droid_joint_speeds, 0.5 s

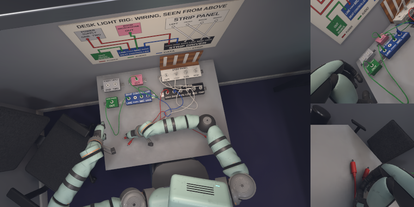R joints 90 7 -76 83 88 -59 19, 386 227 2, 0 0 -100, 0 100 0, 0, tips 15 32 91, 15 47 92, 5 37 62. L joints 99 120 -80 138 99 -65 67, 422 348 177, 0 -1 -100, -100 1 0, 11, tips 14 -23 90, 14 -57 91, 5 -36 62. Torso joints 164. Base. Camera 359 86 1150, 17 -1 -99, -15 -99 -2

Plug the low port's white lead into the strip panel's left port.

[0.02, -0.01, 0.07, -0.18, 0.16, -0.02, -0.23, 1.00, 0.000, 0.000, 0.000, 0.000, 0.000, 0.000, 0.000, 0.000, 0.000, 0.00, 0.00, 0.00, 0.00, 0.00, 0.00, 0.00, 0.85, 0.000, 0.000, 0.000, 0.000, 0.000, 0.000, 0.000, 0.000, 0.000, 0.000, 0.000, 0.000, 0.000]
